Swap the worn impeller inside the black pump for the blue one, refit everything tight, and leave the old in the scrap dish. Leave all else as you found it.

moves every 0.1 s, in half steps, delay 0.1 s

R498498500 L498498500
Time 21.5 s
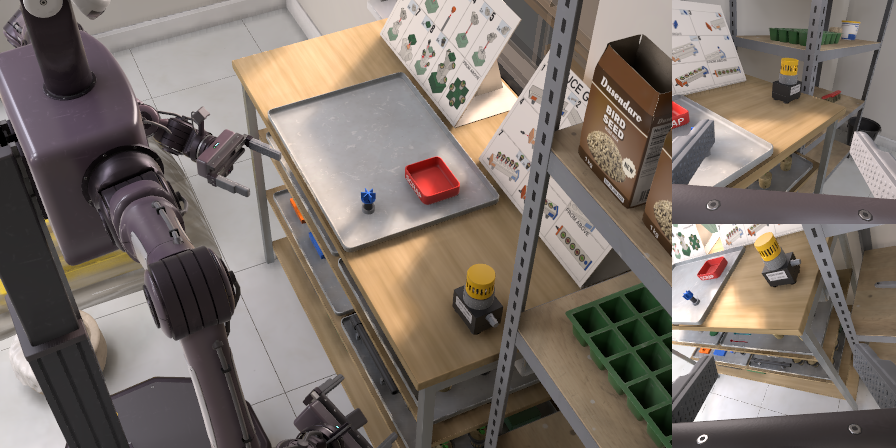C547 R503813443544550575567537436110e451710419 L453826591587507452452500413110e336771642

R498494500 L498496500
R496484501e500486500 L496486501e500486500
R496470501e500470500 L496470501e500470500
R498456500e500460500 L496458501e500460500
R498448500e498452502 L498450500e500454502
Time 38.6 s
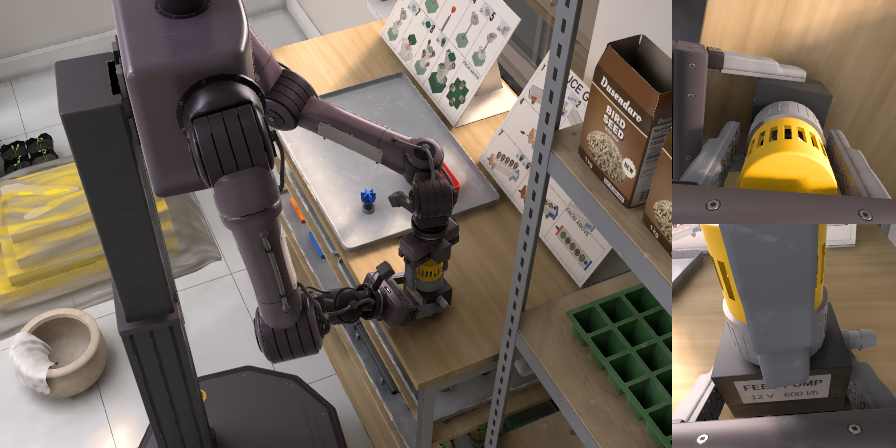C547 R536860539580539546550500414080e474778457 L534848539500600500584500554070e467773586

L498498500500604500500
L498498502500606500500
L496498503500606500500
L496496501500606500500
L496498503500606500500
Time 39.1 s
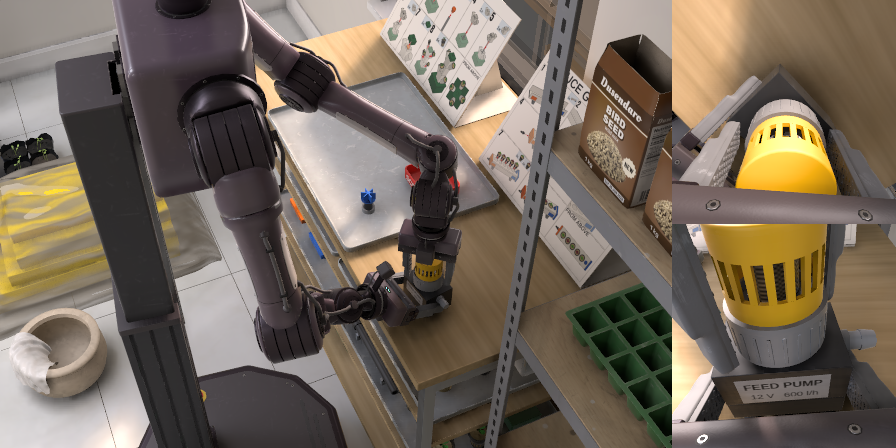C547 R536860539580539546550500414080e474778457 L534848539501600500592500460070e477766590

L498498502500606500500
L498498500500606500500
L498496498500606500500
L496496501500606500500
L496498501500606500500
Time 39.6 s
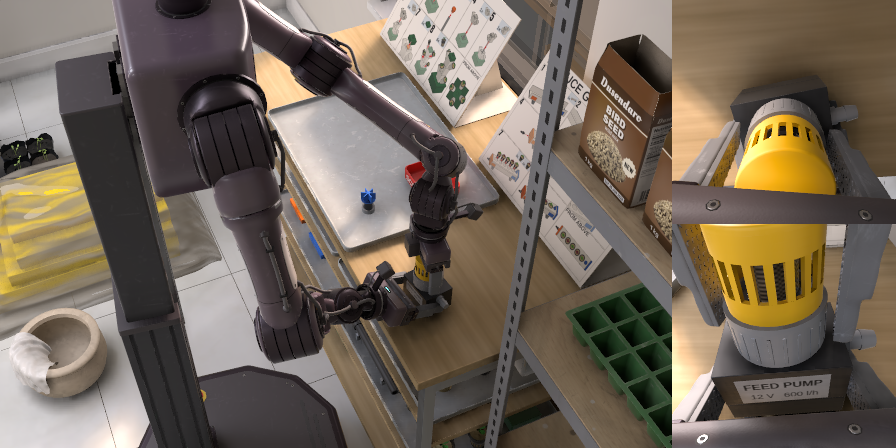C547 R536860539580539546550500414080e474778457 L534848539500600500514500401070e485759592

L498498500500606500500
L498498500500606500500
L496498501500606500500
L496498501500602500500
L498498502500590500500
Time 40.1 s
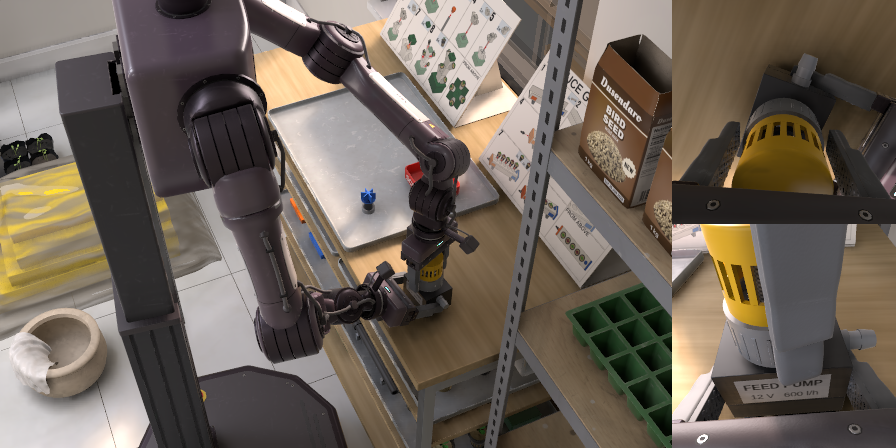C547 R536860539580539546550500414080e474778457 L534849539500600500423501436070e490751592

L498498502500572500500
L496496501500540500500
hold
L496498501498502500500
L498498502500500500476
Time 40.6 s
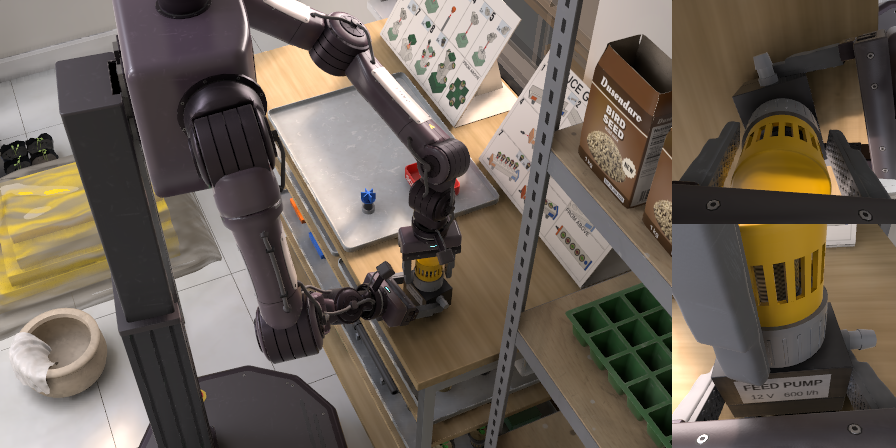C547 R536860539580539546550500414080e474778457 L534848539500600500401500484070e493747592

L498498502
hold
hold
hold
hold
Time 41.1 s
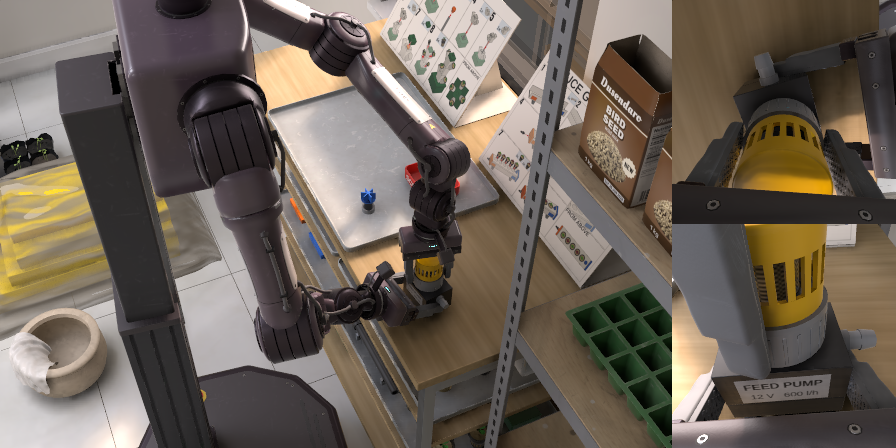C547 R536860539579539546550500414080e474778457 L534848539500600500401500484057e493747592

hold
hold
L496498501498470500500
L496498501498438500500
L496498501500416500500
L496498501500400500500e480528500
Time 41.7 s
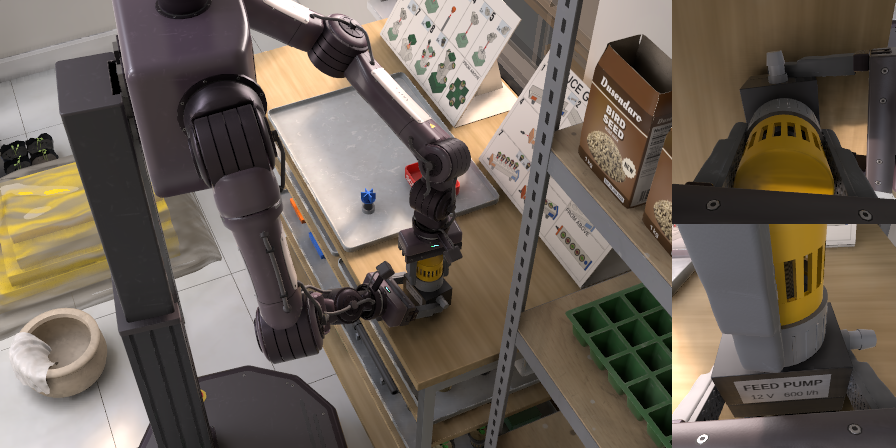C547 R536860539580539546550500414080e474778457 L534848539500600500407500462057e492749592

L496498501498394500500
L496498503498394500500
L496498503500392500500
L496498501500392500500
L496498501500392498500
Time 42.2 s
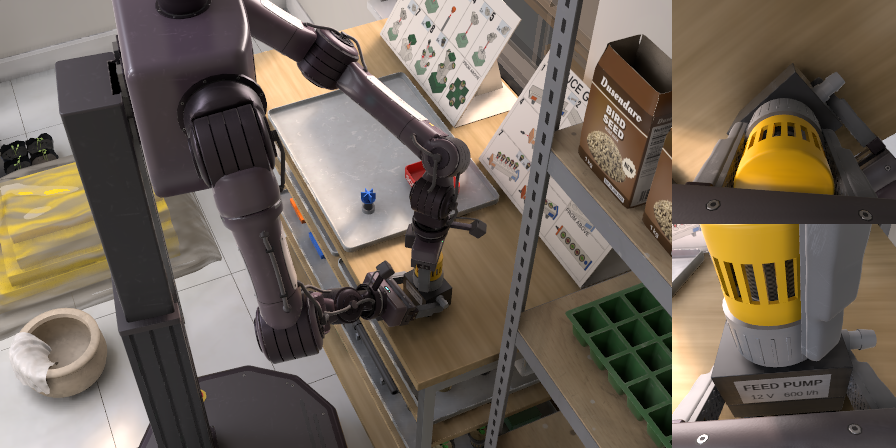C547 R536860540579539546551500414080e474778457 L534848539500600500481500402057e487756592

L496498501500394500500
L496498503500394500500
L498498502500392500500
L498498502500392500500e471526489
L496498503500392500500
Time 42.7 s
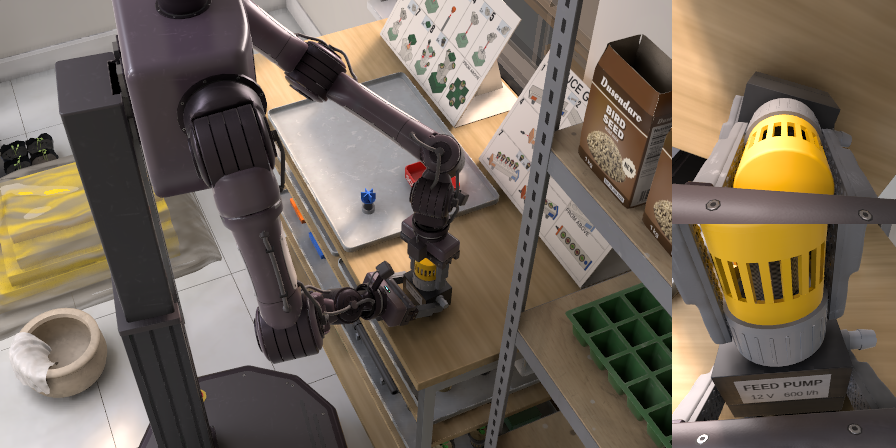C547 R536860540579539546551500414080e474778457 L534848539500600500574500433057e481763591

L496498501500394500500
L496498501500394500500
L496498503500394500500
L496498503500392500500
L496496503500392500500
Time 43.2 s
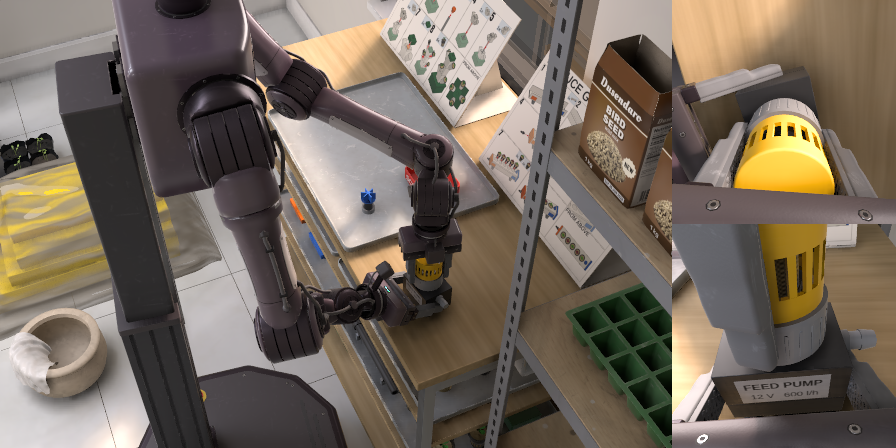C547 R536860539580539547551500414080e474778457 L534848539500600499598500519057e471770587

L496496503500394500500e475514485
L496498503500394502500e495504493
L496498503500394502500e506498497
L498496500500392500500e504498497
L498496500500392500500e502498498
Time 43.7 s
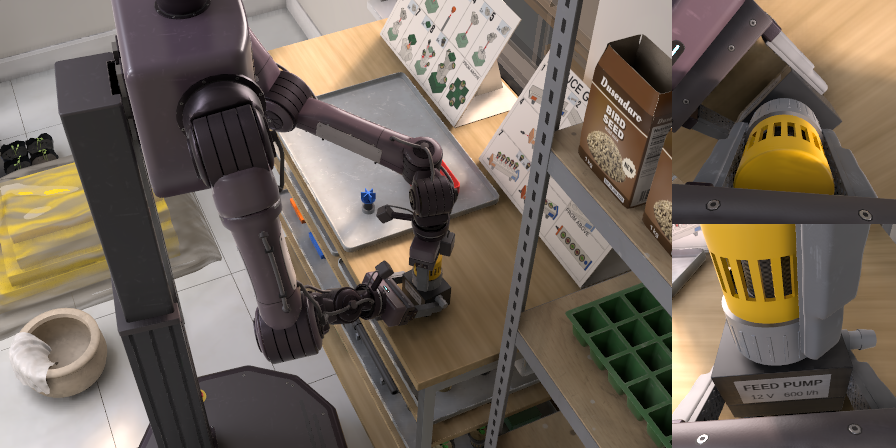C547 R535860540579539547551500414080e474778457 L534848539500600500524500597057e465774585

L496496501500394502500e504496497
L496496501500394502500e508496498
L496496501500394500500e508496498
L496496501500396500500e506496499
L496496501500410500500e504498497
